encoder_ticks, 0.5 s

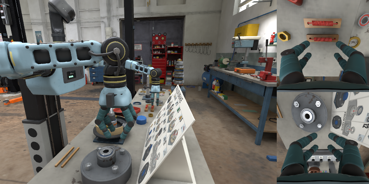R joints 104 72 -99 99 95 -94 28, 465 -377 1042, 0 0 -100, 100 -1 0, 27, tips 19 -21 131, 19 22 131, -19 21 131, -19 -21 131. L joints 82 50 -96 75 88 -77 -65, 548 323 900, -1 0 -100, 1 100 0, 65, tips 18 41 131, 19 -41 131, -19 -41 131, -19 40 131. Torso joints 732. Base. Camera 584 -749 1258, -15 96 -25, 99 15 -1
3228,2870,926,3176,3127,984,2361,27,19,-21,131,19,22,131,-19,21,131,-19,-21,131,2982,2612,958,2897,3055,1167,1307,65,18,41,131,19,-41,131,-19,-41,131,-19,40,131,732,0,0,2048

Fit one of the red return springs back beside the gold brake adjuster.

3228,2870,926,3176,3127,984,2361,27,19,-21,131,19,21,131,-19,21,131,-19,-20,131,2979,2609,957,2895,3050,1172,1314,65,18,41,131,19,-41,131,-19,-41,131,-19,41,131,732,0,0,2048
